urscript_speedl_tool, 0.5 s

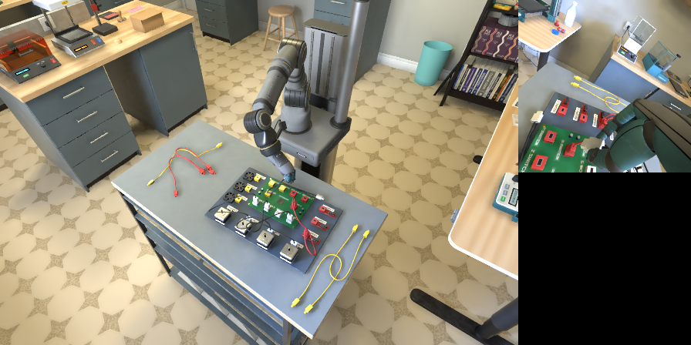R 54 745 661, 10 98 16, 54 8 -84, 6, tips 13 25 104, 13 50 105, 6 38 52. Base. Camera 1758, -4 73 68, 100 5 0

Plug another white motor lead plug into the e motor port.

speedl(in_tool([-0.046, 0.020, 0.019, -0.08, -0.66, -0.31]), a=5)
rq_move(255)
set_thumb([0.000, 0.000, 0.000])
set_index([0.000, 0.000, 0.000])
set_middle([0.000, 0.000, 0.000])
set_base([0.000, 0.000, 0.000])
